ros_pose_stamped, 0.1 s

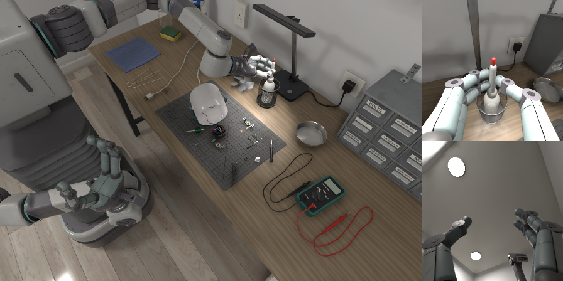R 580 119 417, 1 -2 100, -50 87 2, 75, tips 0 -46 146, 12 46 147, -12 45 147. L 431 784 174, 31 87 -38, 94 -34 -3, 5, tips 0 12 145, 12 -11 146, -12 -10 147. Camera 896 171 801, -46 33 -82, 62 79 -3
right_pose: {position: {x: 0.5803, y: 0.1190, z: 0.4171}, orientation: {x: 0.011, y: 0.003, z: 0.258, w: 0.966}}
right_gripper: {position: 0.0745}
right_thumb: {thumb_x: 0.0000, thumb_y: -0.0461, thumb_z: 0.1457}
right_index: {index_x: 0.0115, index_y: 0.0456, index_z: 0.1469}
right_middle: {middle_x: -0.0115, middle_y: 0.0455, middle_z: 0.1470}
left_pose: {position: {x: 0.4315, y: 0.7835, z: 0.1744}, orientation: {x: -0.684, y: -0.468, z: -0.451, w: 0.330}}
left_gripper: {position: 0.0054}
left_thumb: {thumb_x: 0.0000, thumb_y: 0.0118, thumb_z: 0.1454}
left_index: {index_x: 0.0115, index_y: -0.0112, index_z: 0.1463}
left_middle: {middle_x: -0.0115, middle_y: -0.0101, middle_z: 0.1471}

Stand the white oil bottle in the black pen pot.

right_pose: {position: {x: 0.5797, y: 0.1191, z: 0.4171}, orientation: {x: 0.011, y: 0.003, z: 0.258, w: 0.966}}
right_gripper: {position: 0.0750}
right_thumb: {thumb_x: 0.0000, thumb_y: -0.0463, thumb_z: 0.1457}
right_index: {index_x: 0.0115, index_y: 0.0452, index_z: 0.1469}
right_middle: {middle_x: -0.0115, middle_y: 0.0455, middle_z: 0.1472}
left_pose: {position: {x: 0.4311, y: 0.7838, z: 0.1709}, orientation: {x: -0.685, y: -0.469, z: -0.451, w: 0.329}}
left_gripper: {position: 0.0000}
left_thumb: {thumb_x: 0.0000, thumb_y: 0.0012, thumb_z: 0.1412}
left_index: {index_x: 0.0115, index_y: -0.0041, index_z: 0.1434}
left_middle: {middle_x: -0.0115, middle_y: -0.0019, middle_z: 0.1440}
